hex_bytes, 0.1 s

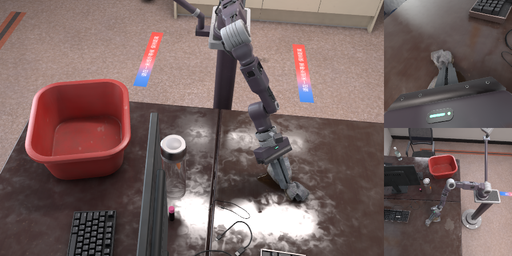R 317 1076 768, 38 75 -55, -82 1 -57, 5. Camera 1096, 1 73 68, 100 -2 0

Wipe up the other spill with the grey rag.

7528287708067D3800FFF
